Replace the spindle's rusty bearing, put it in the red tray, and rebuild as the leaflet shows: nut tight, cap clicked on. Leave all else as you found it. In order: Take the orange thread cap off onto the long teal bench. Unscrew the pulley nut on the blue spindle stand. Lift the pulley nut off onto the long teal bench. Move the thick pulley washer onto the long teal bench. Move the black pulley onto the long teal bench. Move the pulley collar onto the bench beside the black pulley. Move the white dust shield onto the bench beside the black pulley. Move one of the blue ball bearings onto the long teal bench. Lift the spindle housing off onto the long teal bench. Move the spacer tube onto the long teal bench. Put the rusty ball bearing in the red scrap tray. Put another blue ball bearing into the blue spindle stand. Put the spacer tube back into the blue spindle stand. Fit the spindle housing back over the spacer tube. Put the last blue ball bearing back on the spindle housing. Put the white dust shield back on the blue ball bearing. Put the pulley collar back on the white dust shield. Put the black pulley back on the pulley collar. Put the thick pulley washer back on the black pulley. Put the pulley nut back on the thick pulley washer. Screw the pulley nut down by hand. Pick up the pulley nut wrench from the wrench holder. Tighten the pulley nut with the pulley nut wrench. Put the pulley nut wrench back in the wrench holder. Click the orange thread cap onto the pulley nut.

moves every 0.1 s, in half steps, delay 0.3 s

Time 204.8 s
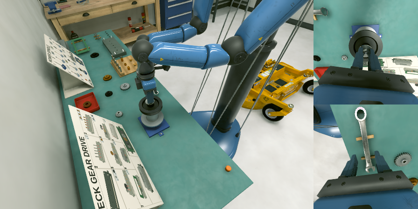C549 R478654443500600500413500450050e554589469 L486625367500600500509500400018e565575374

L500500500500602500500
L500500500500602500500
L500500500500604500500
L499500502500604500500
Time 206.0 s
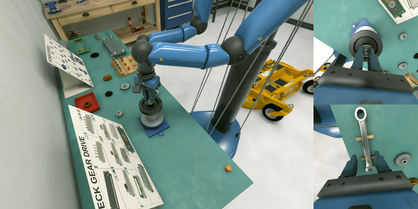C549 R478654443500600500413500451050e554589469 L485625367500600500425500566018e565575373

L502500501500538500500
hold
hold
L500500500
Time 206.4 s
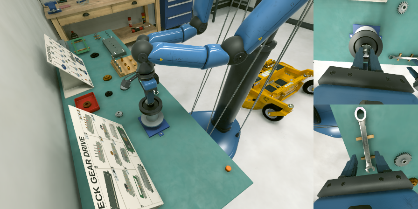C549 R478654443500600500413500451050e554589469 L485625367500600500466500594018e565575374

hold
hold
L500498500500474500500
L500498500500444500500
L500500500500420500500
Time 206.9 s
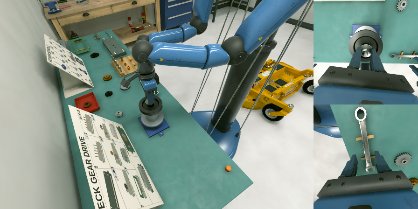C549 R478654443500600500413500451050e554589469 L486626367500600500466500594028e565575374

L500500500500404500500
L500498500500400500500
L500498500500398500500
L500500500500396500500
